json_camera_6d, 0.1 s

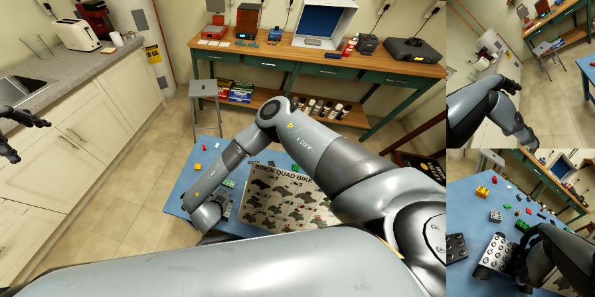R -19 248 658, -1 62 79, 47 -69 55, 11, tips 17 26 107, 26 65 107, 6 43 75, -13 40 67. L -516 -24 394, 0 57 82, 12 81 -57, 96, tips 17 13 122, 29 -106 123, 6 -107 125, -18 -107 121. Base. Head -7 55. Camera 720, 0 -58 -81
{"right": {"position": [-0.019, 0.248, 0.658], "rotation": [-0.883, -0.376, 0.282, 0.469, -0.691, 0.550], "gripper": 0.011, "thumb": [0.017, 0.026, 0.107], "index": [0.026, 0.065, 0.107], "middle": [0.006, 0.043, 0.075], "ring": [-0.013, 0.040, 0.067]}, "left": {"position": [-0.516, -0.024, 0.394], "rotation": [0.992, -0.101, 0.072, 0.124, 0.814, -0.567], "gripper": 0.096, "thumb": [0.017, 0.013, 0.122], "index": [0.029, -0.106, 0.123], "middle": [0.006, -0.107, 0.125], "ring": [-0.018, -0.107, 0.121]}, "base": [0.000, 0.000, 0.000], "head": [-0.127, 0.953]}

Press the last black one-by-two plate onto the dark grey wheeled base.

{"right": {"position": [-0.019, 0.251, 0.659], "rotation": [-0.884, -0.371, 0.285, 0.468, -0.684, 0.560], "gripper": 0.013, "thumb": [0.017, 0.026, 0.107], "index": [0.026, 0.069, 0.112], "middle": [0.006, 0.043, 0.075], "ring": [-0.013, 0.040, 0.067]}, "left": {"position": [-0.516, -0.025, 0.395], "rotation": [0.992, -0.101, 0.072, 0.124, 0.814, -0.567], "gripper": 0.096, "thumb": [0.017, 0.013, 0.122], "index": [0.029, -0.106, 0.123], "middle": [0.006, -0.107, 0.125], "ring": [-0.018, -0.107, 0.121]}, "base": [0.000, 0.000, 0.000], "head": [-0.127, 0.953]}
